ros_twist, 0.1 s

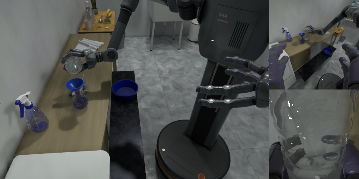R 544 -692 1045, 83 -56 -7, 8 23 -97, 24, tips 23 -24 173, 22 20 173, -22 19 173, -22 -18 173. L 459 86 1279, -5 -94 -32, -100 3 8, 151, tips 22 88 176, 22 -88 176, -22 -88 176, -22 88 176. Camera 947 183 1616, -57 -50 -66, -66 75 0

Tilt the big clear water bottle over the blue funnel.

right_twist: {linear: {x: 0.008, y: 0.016, z: 0.003}, angular: {x: -0.06, y: 0.07, z: 0.00}}
right_gripper: {position: 0.010}
right_thumb: {thumb_x: 0.000, thumb_y: 0.000, thumb_z: 0.000}
right_index: {index_x: 0.000, index_y: 0.000, index_z: 0.000}
right_middle: {middle_x: 0.000, middle_y: 0.000, middle_z: 0.000}
right_ring: {ring_x: 0.000, ring_y: 0.000, ring_z: 0.000}
left_twist: {linear: {x: 0.000, y: 0.000, z: 0.000}, angular: {x: 0.00, y: 0.00, z: 0.00}}
left_gripper: {position: 0.151}
left_thumb: {thumb_x: 0.000, thumb_y: 0.000, thumb_z: 0.000}
left_index: {index_x: 0.000, index_y: 0.000, index_z: 0.000}
left_middle: {middle_x: 0.000, middle_y: 0.000, middle_z: 0.000}
left_ring: {ring_x: 0.000, ring_y: 0.000, ring_z: 0.000}
